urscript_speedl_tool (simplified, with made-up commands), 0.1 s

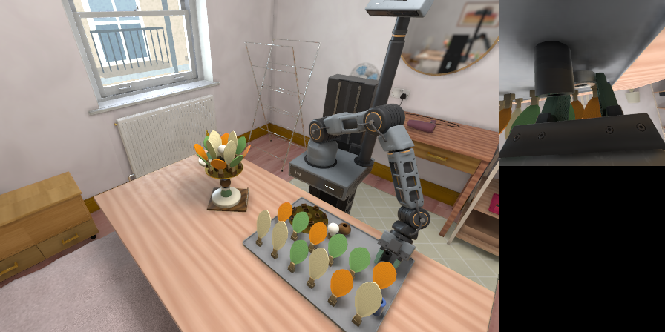R 449 734 515, -47 77 -42, 66 0 -75, 39. Base. Camera 1573, -1 54 84, 100 1 0

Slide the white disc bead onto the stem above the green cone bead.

speedl(in_tool([-0.109, -0.023, -0.120, 0.06, -0.04, 0.05]), a=5)
rq_move(164)
set_base([0.000, 0.000, 0.00])
